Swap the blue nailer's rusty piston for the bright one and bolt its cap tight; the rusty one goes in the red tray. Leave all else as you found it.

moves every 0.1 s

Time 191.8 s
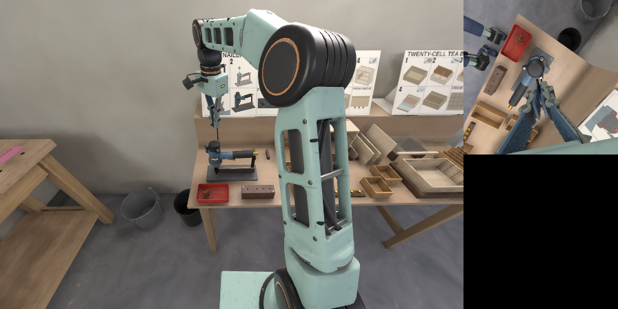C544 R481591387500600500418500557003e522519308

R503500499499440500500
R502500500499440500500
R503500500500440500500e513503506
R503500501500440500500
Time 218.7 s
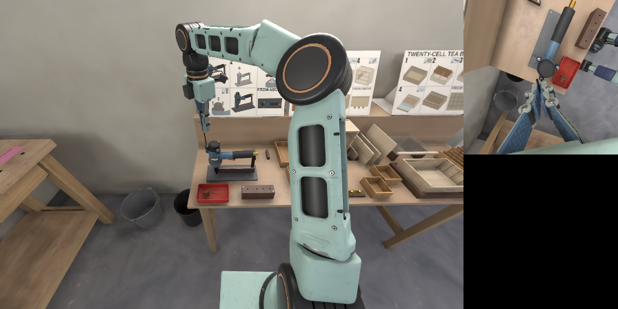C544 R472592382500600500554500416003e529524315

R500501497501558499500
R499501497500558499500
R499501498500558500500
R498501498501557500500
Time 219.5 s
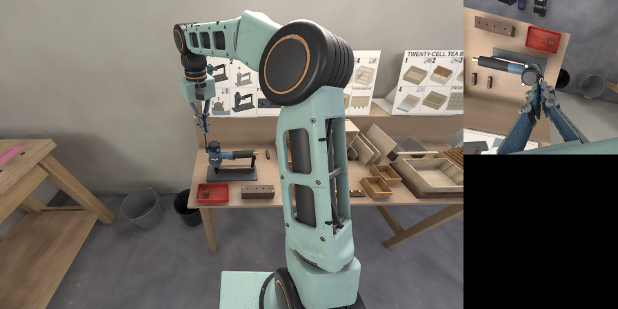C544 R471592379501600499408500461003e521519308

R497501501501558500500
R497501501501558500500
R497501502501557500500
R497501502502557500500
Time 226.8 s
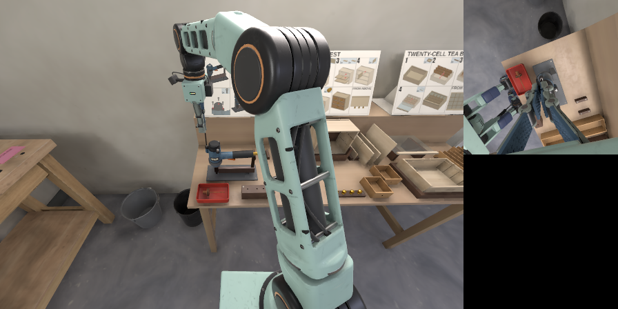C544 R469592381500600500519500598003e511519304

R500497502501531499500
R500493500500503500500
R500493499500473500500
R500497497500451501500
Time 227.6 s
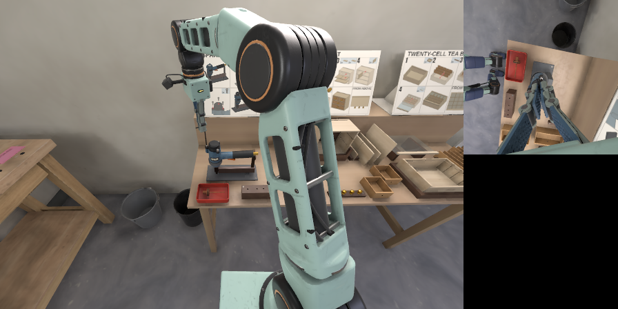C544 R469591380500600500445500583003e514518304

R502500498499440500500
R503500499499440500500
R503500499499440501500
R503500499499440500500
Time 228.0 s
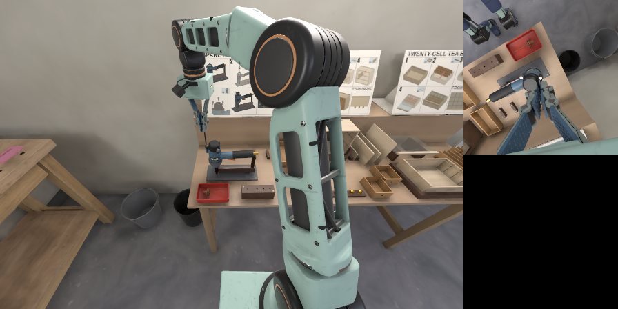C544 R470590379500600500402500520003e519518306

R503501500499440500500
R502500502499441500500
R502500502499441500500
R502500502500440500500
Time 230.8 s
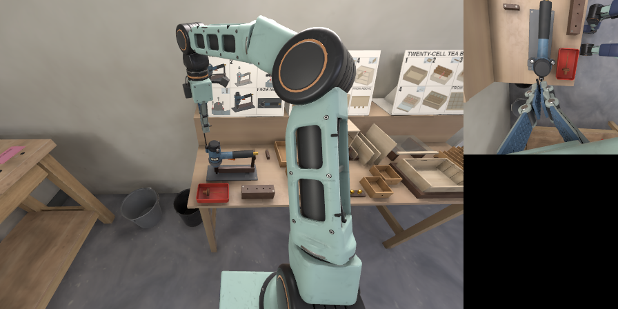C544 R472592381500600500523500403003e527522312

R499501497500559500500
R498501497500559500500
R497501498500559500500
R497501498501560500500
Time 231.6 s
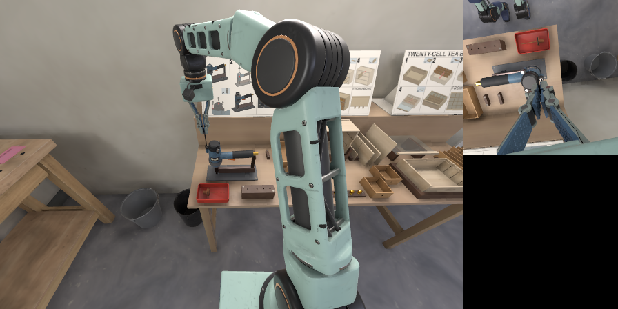C544 R470592379501600500400501497003e518519306

R497501502501560500500
R497501502501560500500e494500497
R498501502501560500500
R498501503501559500500
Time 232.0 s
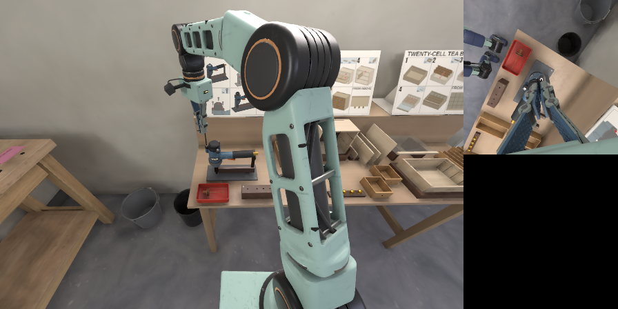C544 R469592380500600499427501569003e515518305

R499501503501559500500
R499501503501559499500
R500501503501559500500
R501500503501555500500
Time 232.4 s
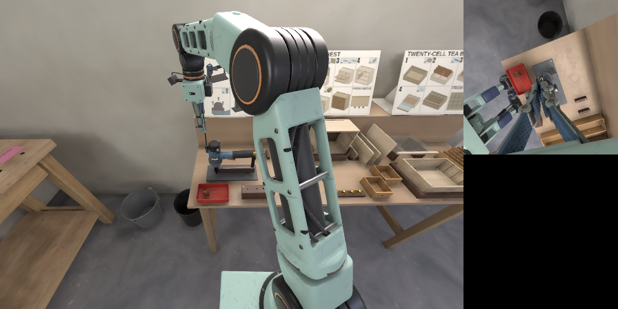C544 R469593381500600500519500598003e511519304

R500497502501532500500
R500493500500503499500
R499493499500473500500
R500497498500451501500
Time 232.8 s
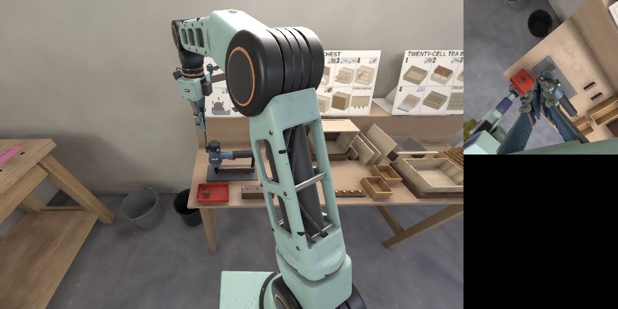C544 R469591381500600500529500596003e510519303

R501500497500442500500
R501500497499441500500
R501500498499440500500e511500505
R501501498499440500500
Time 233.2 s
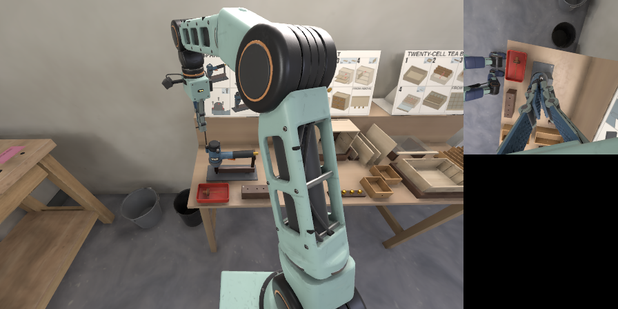C544 R469591380500600500445500583003e514518304

R502501498499440501500
R502500498499441501500
R503500499499440500500
R503500500500441500500
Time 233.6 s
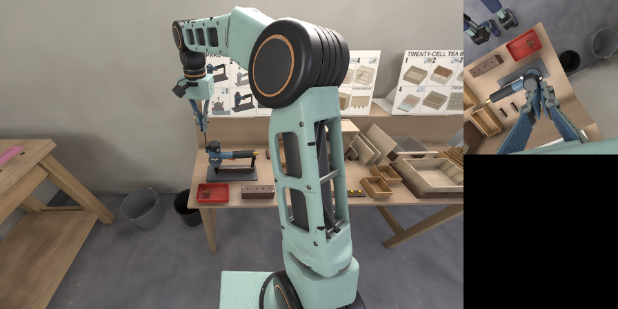C544 R470591379500600500400500509003e518518306

R503500501500440500500
R503500501499440500500
R502500502499440500500e512505509
R502500502499441500500
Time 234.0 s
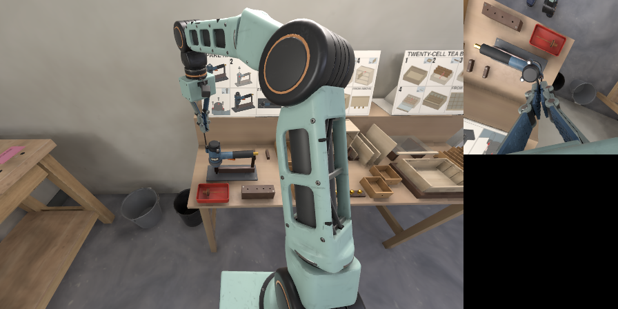C544 R471591380500600500424500436003e523519308

R502500502499441500500
R500500503500439501500
R500501503500441501500
R500501503499440500500
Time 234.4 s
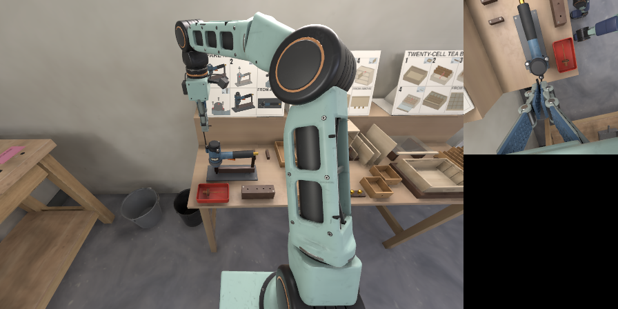C544 R472591381500600500502500400003e527522312

R499500503499441500500
R498500503500440500500
R498500502500441500500e509509510
R498501501500440500500
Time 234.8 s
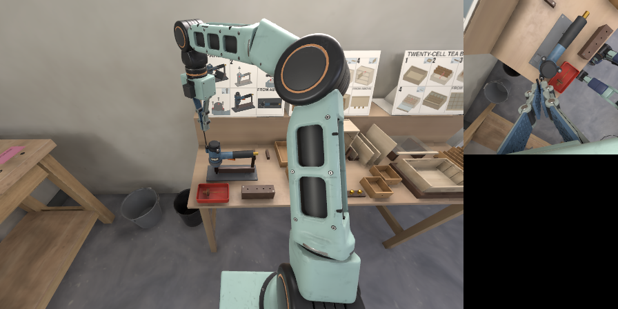C544 R471591382500600500579500439003e529525316

R498501501499444500500
R497502500499452500500
R498504500500471500500
R499506500500490500500
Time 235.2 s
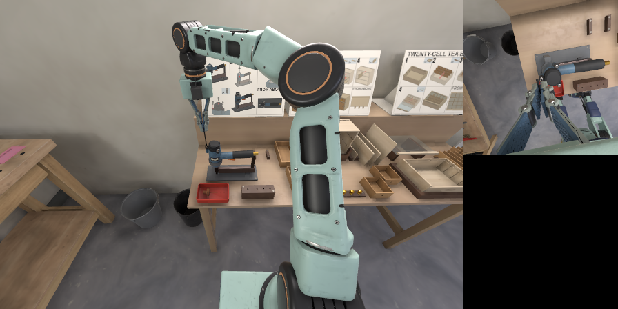C544 R470592382500600500599500513003e532528319

R500504500
hold
R500501500500500500500
hold
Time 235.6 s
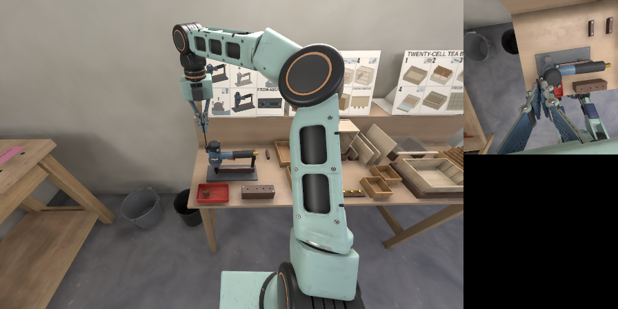C544 R470593382500600500599500514003e532528320

R500501500500504500500
R501501500500525500500
R502501500501547500500
R503501499501557500500
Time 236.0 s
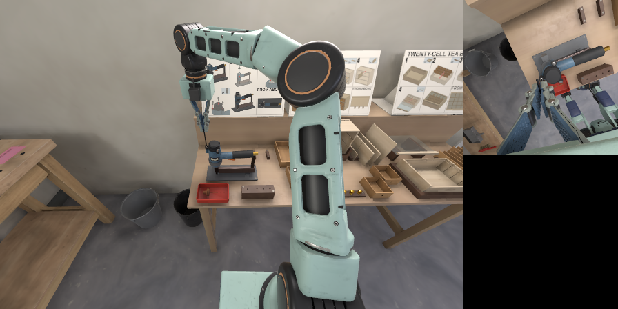C544 R470593382500600500598500479003e531527318

R502501498501560500500
R501501498500560500500e494493492
R501501498500560499500
R500501497500559500500
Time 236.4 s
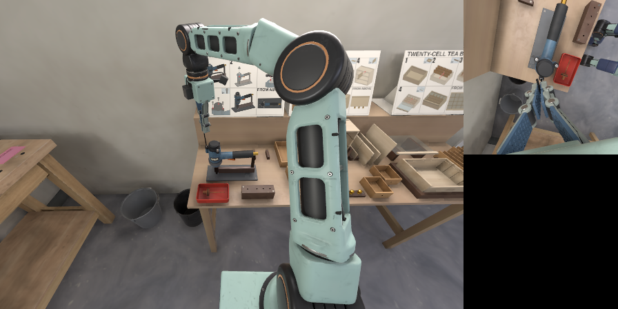C544 R472593382500600500554500416003e528523314

R500501497501560500500
R499501497501560500500
R498501497500559500500
R497501498500559500500
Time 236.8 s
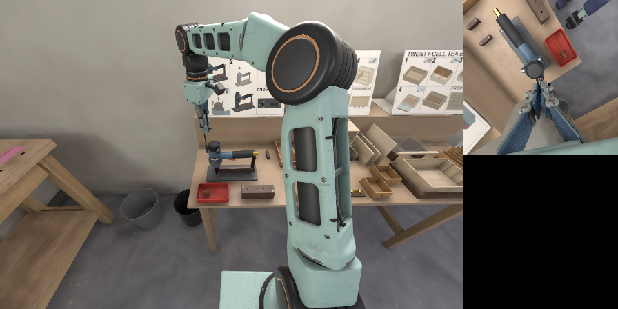C544 R472593380500600500458500409003e524520309

R497501498500559500500
R496501499501559500500
R496501499501560500500e493498495
R496501500501560500500
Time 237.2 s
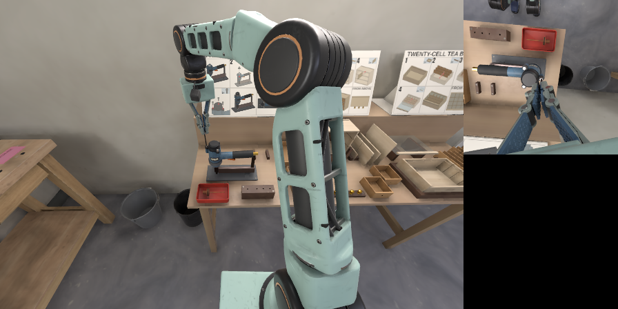C544 R471593379501600500407501464003e519519307

R497501501501561501500
R497501502501560501500
R497501502501560500500
R497501502501560500500
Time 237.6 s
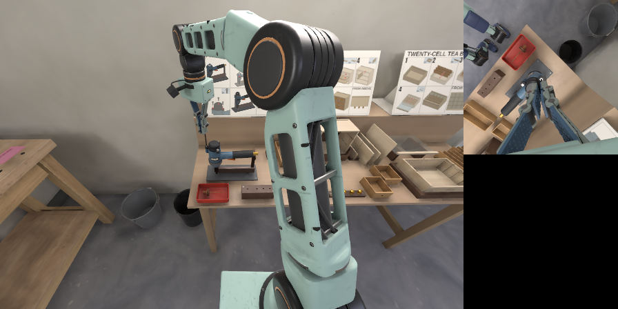C544 R469593380500600500420500560003e515518305

R498501503501560500500
R499501503501560500500
R499501503501560500500
R500501503501559499500
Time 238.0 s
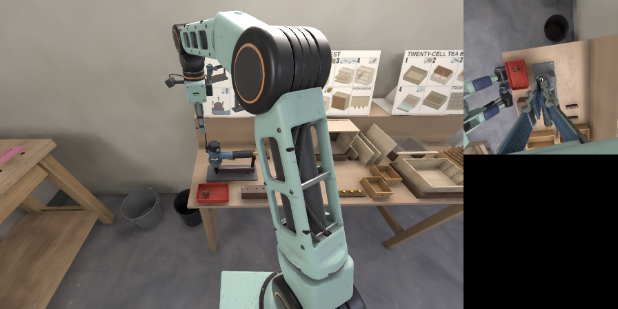C544 R469593381500600500497500600003e511518304

R500500503501555500500
R500497502500531500500
R500493500500503500500
R499493499500473500500
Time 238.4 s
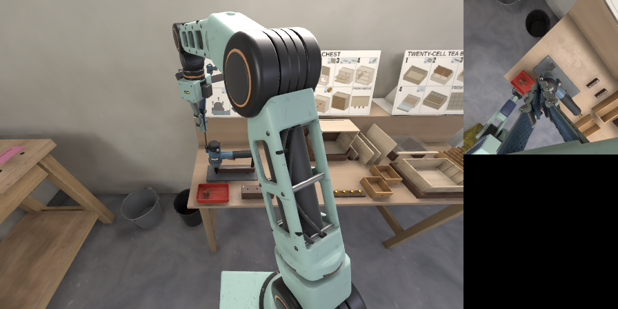C544 R469592381500600500542500591003e509519303

R500496497500451501500e511498503
R501500497500442501500
R501501498499440500500
R500500497499440500500
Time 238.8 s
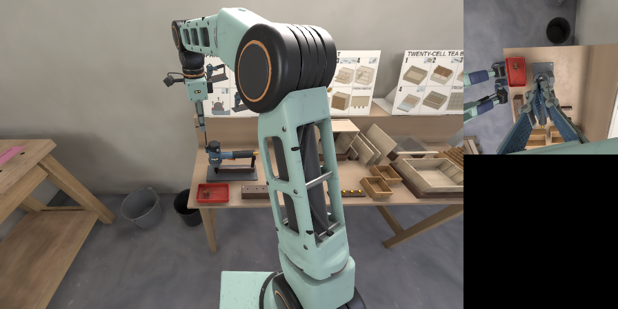C544 R469591380500600500464500593003e513518304

R501501498499440500500
R503500498500441501500
R503500498500441500500
R503500499499440500500
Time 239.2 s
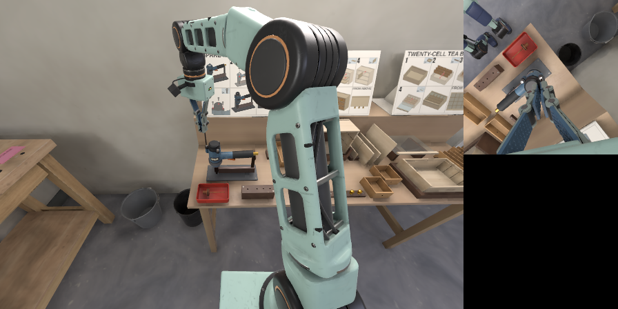C544 R470591379500600500409500541003e517518305

R503500500499440500500
R503501501499440500500
R502500501499440500500e512504506
R502500502500440500500
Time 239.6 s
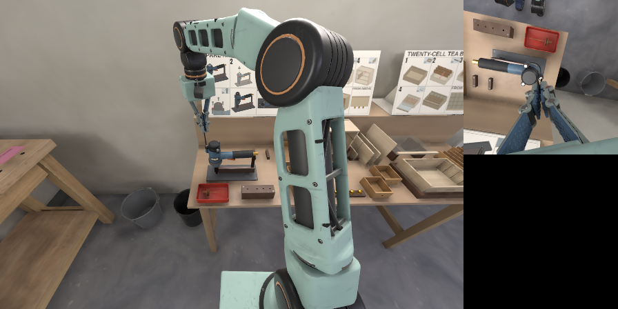C544 R471591379500600500411500455003e521519307

R503500503500441500500
R502500502499440500500
R501500502499440500500
R500500503499441500500
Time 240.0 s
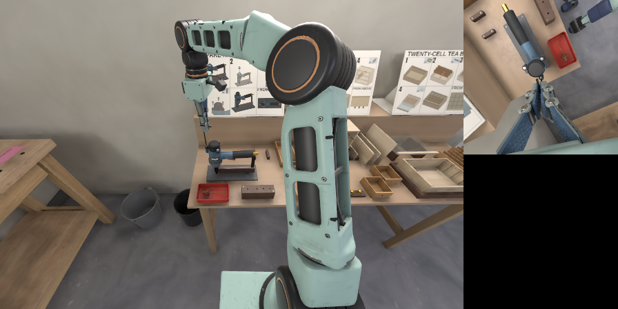C544 R472591380500600500480500402003e525521310

R499501503499440500500
R499501503499440500500e510508511
R499500503500441501500
R498500502500440501500
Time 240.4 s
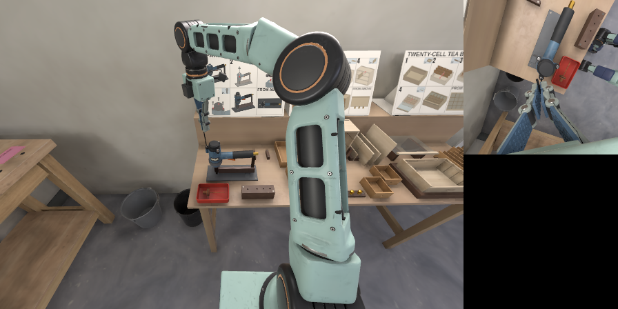C544 R471591381500600500563500423003e529524315

R497501501499440500500
R497501501499444500500
R497502501500451500500
R499504500500471500500
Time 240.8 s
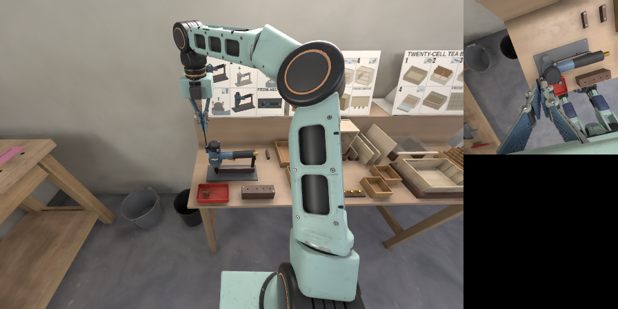C544 R470592382500600500600500505003e531527319

R500505500500490500500
R500504500
hold
hold
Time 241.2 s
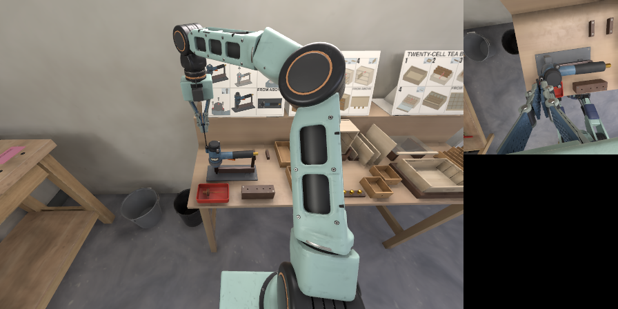C544 R470593382500600500599500514003e531528319

R501501500500525500500e499499498
R502501500500550500500
R503501499501560500500
R502501498501560500500
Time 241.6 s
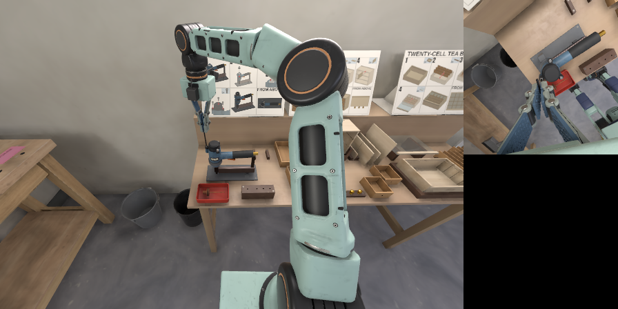C544 R471593382500600500590500457003e530526317

R501501498501559499500
R501501498500559499500
R500501497500559500500
R500501497500559500500
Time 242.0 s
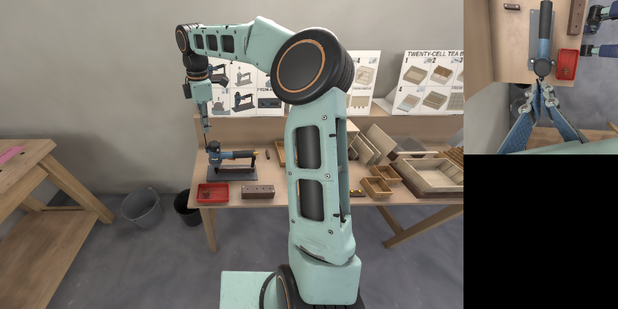C544 R472593381500600500535500406003e527522312

R499501497500560500500
R498501497501560500500e493495493
R497501497501559500500
R497501498500560500500
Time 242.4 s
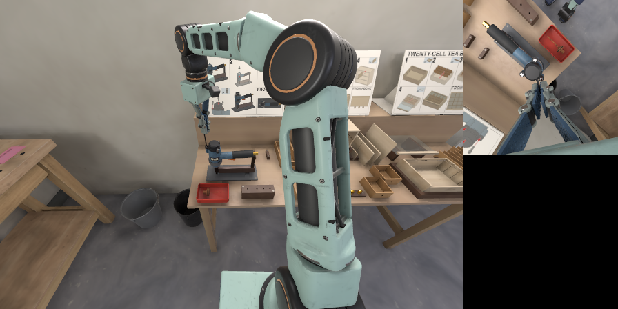C544 R471593380501600501449501414003e523519308

R497501499500560500500
R497501500501559500500
R497501500501559500500
R497501501501560501500
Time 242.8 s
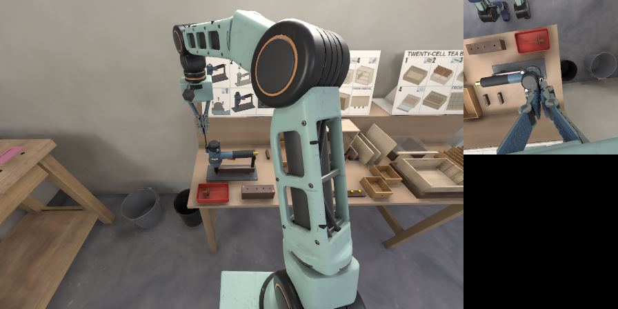C544 R470593379501600500400501497003e518518306

R497501501501560500500
R497501502501560500500
R497501502501559500500
R498501503501559500500
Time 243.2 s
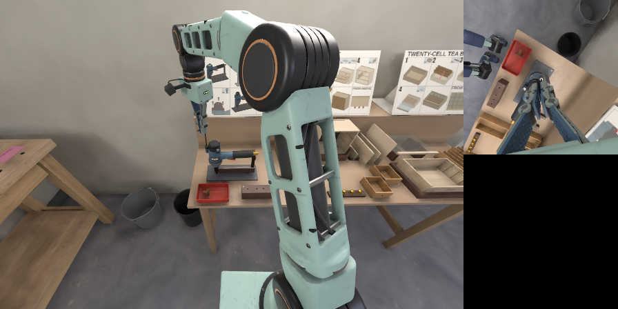C544 R469593380500600500428500569003e514518304

R499501503501559500500
R499501503501560500500e494501499
R500501503501560500500
R500500503501555500500
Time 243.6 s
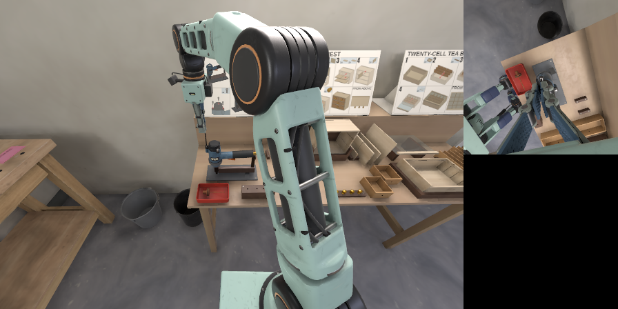C544 R469593381500600500519500598003e511519304

R500497502500532500500
R499493500500503500500
R499493499500472500500
R500496497500451501500
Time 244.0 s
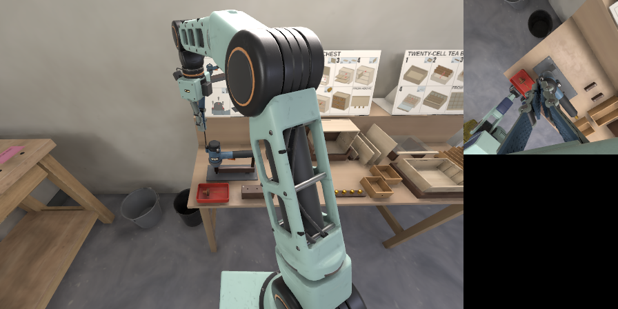C544 R469591381500600500537500593003e510519303

R501500497500442500500
R501501497500441500500
R501500498499440500500
R502500498499440500500
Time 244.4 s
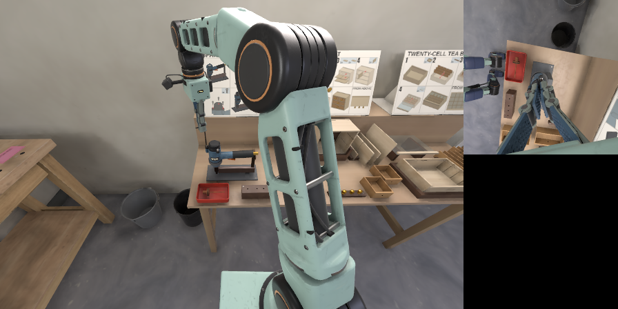C544 R469591380500600500445500584003e514518304

R503501498499440500500
R502500498499440500500
R502500499499440500500e512501506
R503500500499440501500
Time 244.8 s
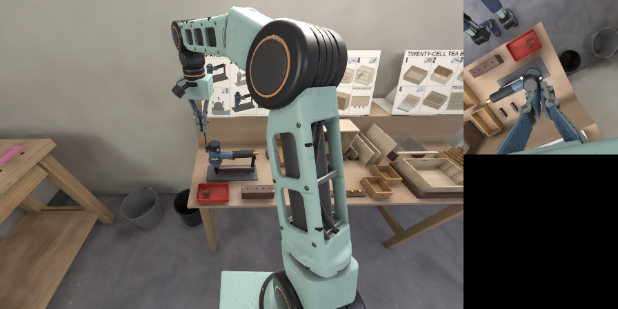C544 R470591379501600500400500509003e518518305

R504501501499440501500
R503500501499440500500
R502500502500441500500
R501500502500440500500
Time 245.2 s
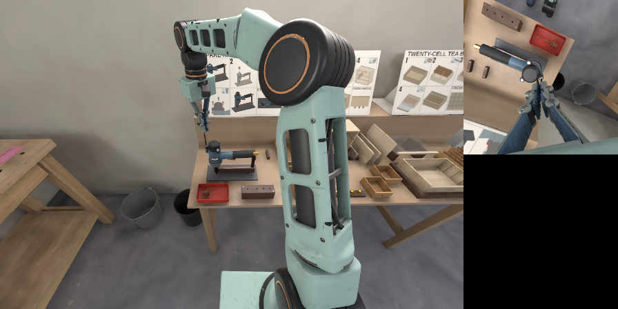C544 R471591379500600500423500436003e522519308

R501501502499441500500
R501500503499440500500
R501500503499440500500
R500500503500440500500e511507511
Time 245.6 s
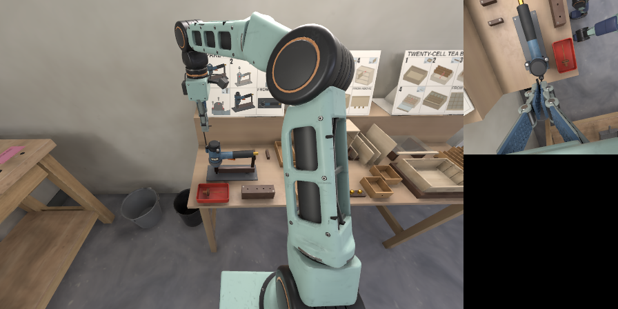C544 R472591381500600500502500400003e525521311

R499500503500440501500
R499500503499441501500
R497500502499440500500
R497501501500441500500
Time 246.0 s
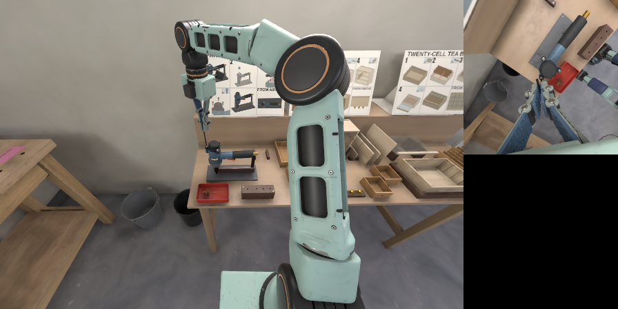C544 R471591382500600500579500439003e529525316

R497501501500445500500
R498502501500451500500
R498504500500470500500
R500506499499489500500
